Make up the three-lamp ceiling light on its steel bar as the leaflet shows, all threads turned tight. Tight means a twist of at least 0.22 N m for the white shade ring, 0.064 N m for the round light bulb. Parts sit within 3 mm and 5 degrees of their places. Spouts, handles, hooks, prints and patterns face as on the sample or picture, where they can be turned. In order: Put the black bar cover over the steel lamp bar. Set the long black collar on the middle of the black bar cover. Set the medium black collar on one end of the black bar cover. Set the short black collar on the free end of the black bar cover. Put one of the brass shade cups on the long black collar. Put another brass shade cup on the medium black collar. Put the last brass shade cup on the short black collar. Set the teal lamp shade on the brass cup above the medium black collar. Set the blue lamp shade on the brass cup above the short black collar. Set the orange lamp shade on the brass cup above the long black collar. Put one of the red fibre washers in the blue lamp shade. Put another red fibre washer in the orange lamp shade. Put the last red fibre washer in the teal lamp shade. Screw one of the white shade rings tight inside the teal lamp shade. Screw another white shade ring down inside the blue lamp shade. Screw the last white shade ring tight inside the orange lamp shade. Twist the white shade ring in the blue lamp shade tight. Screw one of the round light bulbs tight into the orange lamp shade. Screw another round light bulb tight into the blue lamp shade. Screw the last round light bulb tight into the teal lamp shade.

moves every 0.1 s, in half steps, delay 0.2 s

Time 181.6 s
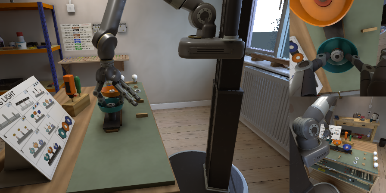C521 R460585459500600500599500486045t500465676i530625657m500533678r470623659e494439512

R500500500500556500500t500503499i500499501m500496499
R500500500500590500500t500509498i500494505m500489497r500495505
R500500498500604500500t500514497i500493506m500482494r500493506
R500500500500606500500t500514496i500492506m500481493r500493506
R500500500500604500500t500515496i500492506m500480493r500492506
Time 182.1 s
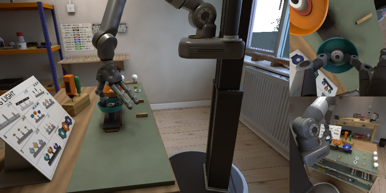C521 R460585459500600500584500446037t500467676i530623658m500528678r470624658e496438508

R500500500500604500500t500514496i500492506r500492506
R500498500500606500500i500492505r500492506
R498498500500606500500i500492505r500492505
R498500500500604500500i500492505r500492505
R500500502500604500500i500492505r500493504
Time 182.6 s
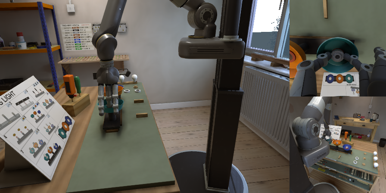C521 R460585459500600500498500400035t500469676i530611667m500527678r470612667e499434498

R500498502500606500500i500492505r500493504
R500500502500606500500i500492504
R500500502500604500500
R500498502500604500500r500497501
R501500504500604500500i500498501m500479493
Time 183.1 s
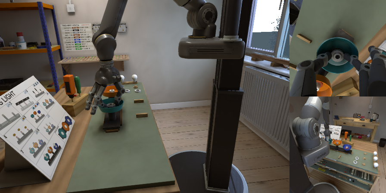C521 R459585459500600500413500450035t500469676i530599675m500528678r470601674e503432488

R501500504500602500500r500497501
R501498504500592500500r500496501
R501498504500578500500
R503500504500544500500
R502500502502514500500
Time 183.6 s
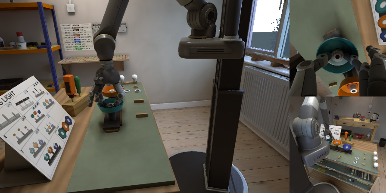C521 R459585459500600500410500544035t500469676i530595676m500527678r470596676e508432478

hold
hold
R503498504500496500500t500510497m500484495
R503498504500492500500t500503499m500495499
R502498502500484500500t500499500m500501500
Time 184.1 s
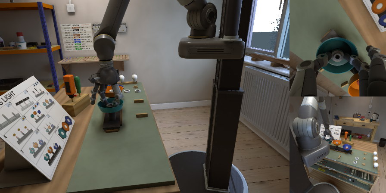C521 R459586459500600500421500561035t500469676i530595676m500527678r470594676e509432475

R502496502500472500500t500498500m500502500
R500496502500444500500t500497500m500503500
R500496500500418500500t500497500m500503500
R500498500500402500500t500497500i500502499m500503500r500502499
R500500498500396498500t500499500i500510495r500510495
